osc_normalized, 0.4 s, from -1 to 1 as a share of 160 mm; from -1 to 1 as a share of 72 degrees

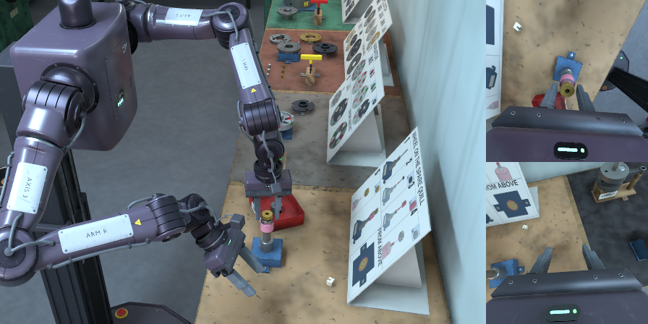R 479 -290 157, 65 -10 -75, -15 -99 0, 60. L 486 -58 148, 0 0 -100, -98 -21 0, 37. Base. Camera 587 -1157 1082, -12 81 -57, 99 13 -1

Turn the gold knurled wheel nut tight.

[0.000, 0.000, 0.000, 0.000, 0.000, 0.000, -0.10, 0.002, 0.004, -0.001, 0.000, 0.004, 0.667, 0.33, 0.000, 0.000, 0.000]
